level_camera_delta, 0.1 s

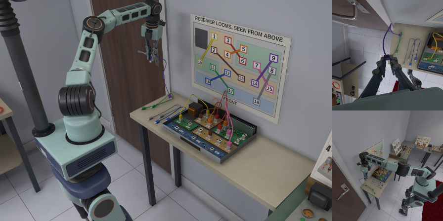R -124 686 1600, -12 98 15, 90 18 -40, 15. Base. Camera 991, -3 55 84, 100 6 0

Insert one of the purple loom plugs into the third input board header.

R495486503501498501485 B500500500
